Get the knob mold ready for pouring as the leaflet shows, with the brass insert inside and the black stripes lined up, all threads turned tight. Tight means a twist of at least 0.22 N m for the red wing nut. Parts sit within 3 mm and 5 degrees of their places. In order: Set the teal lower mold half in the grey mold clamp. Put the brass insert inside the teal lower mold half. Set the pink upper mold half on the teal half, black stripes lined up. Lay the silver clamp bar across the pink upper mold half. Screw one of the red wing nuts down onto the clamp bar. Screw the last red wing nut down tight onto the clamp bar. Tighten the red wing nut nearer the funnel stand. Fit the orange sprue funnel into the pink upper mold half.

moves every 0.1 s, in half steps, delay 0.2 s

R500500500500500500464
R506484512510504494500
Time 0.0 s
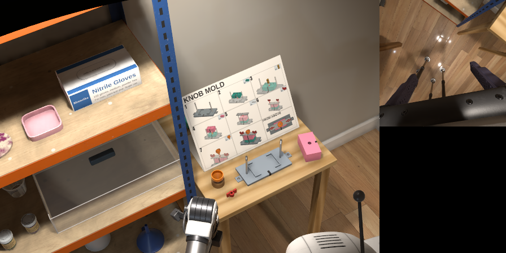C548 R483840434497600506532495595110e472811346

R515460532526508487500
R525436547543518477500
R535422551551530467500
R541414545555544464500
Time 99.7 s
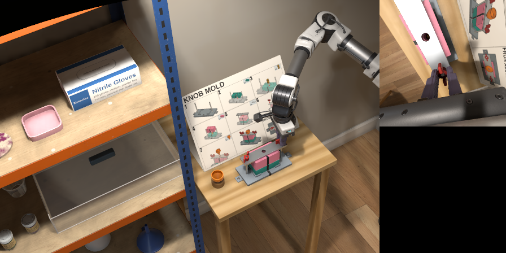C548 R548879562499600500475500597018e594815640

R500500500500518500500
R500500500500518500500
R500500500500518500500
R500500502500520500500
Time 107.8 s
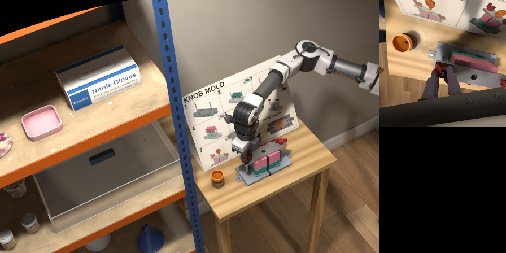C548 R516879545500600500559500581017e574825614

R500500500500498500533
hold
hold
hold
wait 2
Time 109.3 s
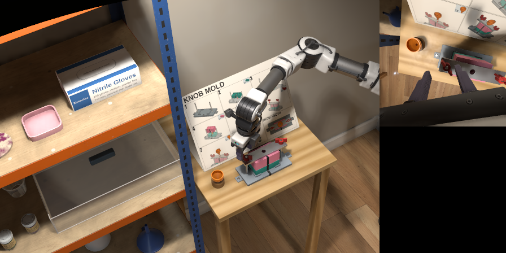C548 R513868543489599508559500581050e575819611

R431534460544504557500
R439556472542504557500
R452568491537502549500
R466568503527502537500
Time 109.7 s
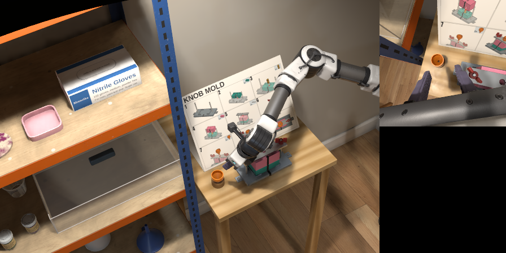C548 R500870534456582535561499579053e573813593

R478556511515502518500
R486536510506500506500
R494516506
hold
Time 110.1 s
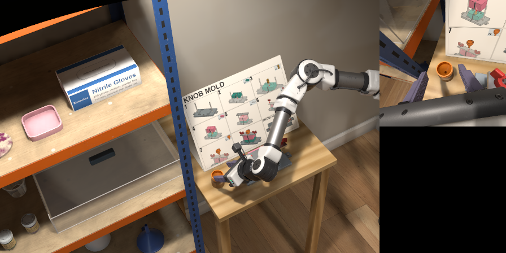C548 R493883535441564548563499578064e570819582

hold
hold
R492516508
R484532514498500500500
R480542517
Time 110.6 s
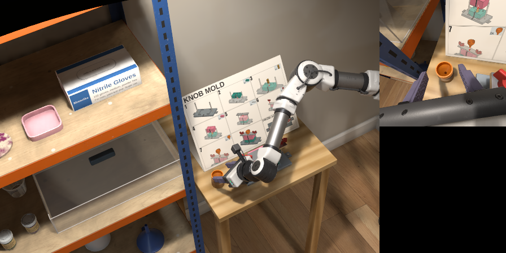C548 R493884535440564548562500578064e570820583

R480542515
R484536514
R486530512
hold
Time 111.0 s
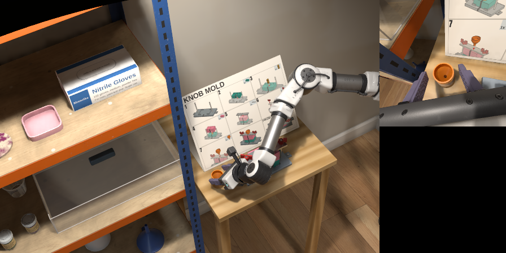C548 R489892539440565547562500578064e568824584

R498506502
hold
R500500500500500500474
hold
hold
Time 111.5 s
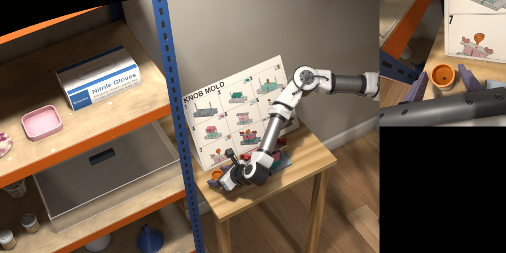C548 R488895540440565547562500578064e568827584

hold
hold
hold
hold
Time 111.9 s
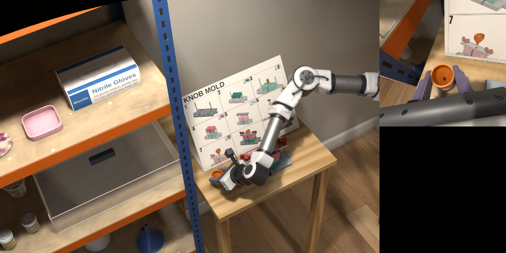C548 R487895540440565547562500578042e568827584

hold
R500472500
R504442498500498500500
R514416496500490500500
R526406495500480500500
R538406497500466500500e524450579
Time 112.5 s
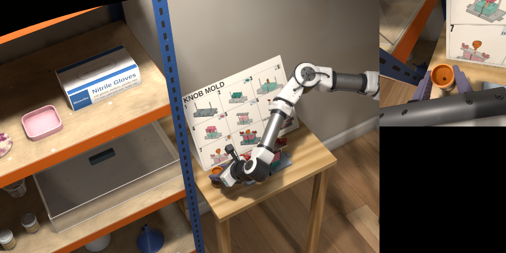C548 R488887539440565547561500579042e569824585

R552414499500452500500e525480613
R562426508500442500500e530508637
R570434516500438500500e540524645
R577448526500436500500e558520648
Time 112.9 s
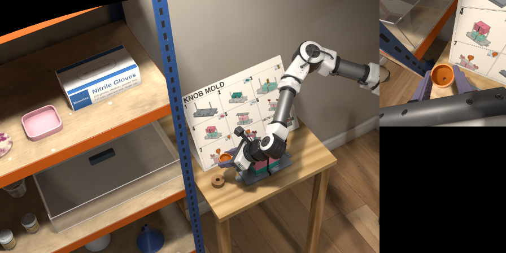C548 R497869539429564528537500593042e573814600

R585464532500438500500
R589490539500446500500
R587512542500456500500
R573534540500474500500
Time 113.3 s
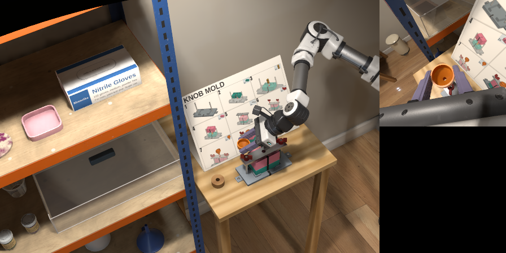C548 R514859544423564496494500600042e585817629

R557546534
R535546521
R520536511
R508522504
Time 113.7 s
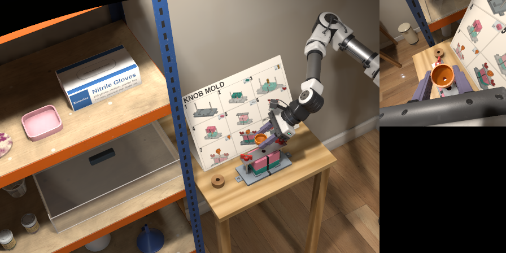C548 R528865552424564484479499598042e598821647

R504512502
hold
R500502500
hold
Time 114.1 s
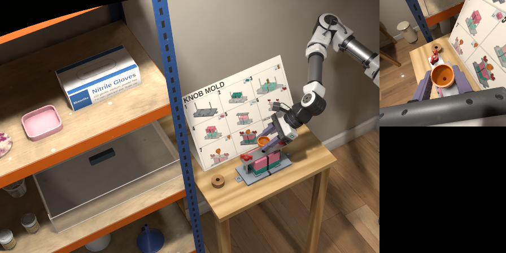C548 R530870553425564484479500598042e599824648

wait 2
R500504500
R500508498500500498500
R500512498
R500512500
R500512500
